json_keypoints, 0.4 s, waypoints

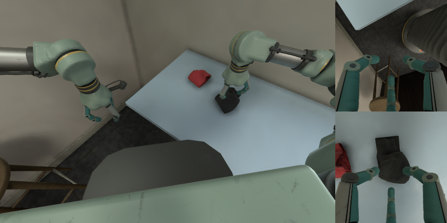R 467 -350 914, 11 -22 -97, -99 -4 -10, 61, tips 0 -38 147, 33 19 147, -33 20 146. L 401 175 931, 0 1 -100, -63 -78 0, 60, tips 0 38 147, 33 -19 147, -33 -19 147. Base. Head -8 56. Camera 96 -11 1365, 55 -8 -83, -14 -99 0
{"right": {"points": [454.4, -323.2, 1030.0, 507.6, -347.9, 917.7, 427.1, -351.4, 909.6], "thumb": [0.0, -38.3, 146.6], "index": [33.2, 19.4, 146.6], "middle": [-33.3, 19.6, 146.5]}, "left": {"points": [401.0, 174.7, 1051.0, 375.6, 144.4, 930.9, 426.0, 206.5, 931.2], "thumb": [0.0, 37.8, 146.8], "index": [33.1, -19.2, 146.6], "middle": [-32.9, -18.9, 146.8]}, "base": [0.0, 0.0, 0.000], "head": [-0.141, 0.978]}

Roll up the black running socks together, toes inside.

{"right": {"points": [425.2, -272.8, 1017.9, 492.6, -324.0, 923.8, 414.6, -326.6, 903.8], "thumb": [0.0, -39.0, 146.7], "index": [32.9, 19.4, 146.6], "middle": [-33.1, 19.6, 146.5]}, "left": {"points": [401.0, 175.2, 1050.9, 375.7, 145.0, 930.7, 426.2, 206.9, 931.1], "thumb": [0.0, 37.6, 146.8], "index": [33.2, -19.3, 146.5], "middle": [-32.9, -19.0, 146.7]}, "head": [-0.143, 0.978]}
